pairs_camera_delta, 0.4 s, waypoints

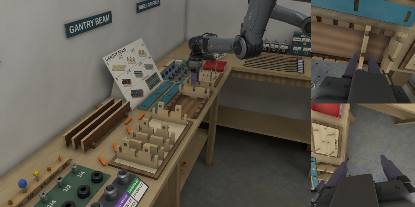R 559 -386 1665, 1 89 46, 100 -1 1, 94. L 212 -121 1533, 1 89 46, 41 -42 81, 32. Base. Camera 1551, -1 -89 -46

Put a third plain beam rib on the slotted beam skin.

R: position x=+0 y=+0 z=+0 | L: position x=-1 y=+41 z=+21 rotation rx=+0.1 ry=+0.0 rz=+0.0 | base forward=+0 left=+0 turn_left=+0.0
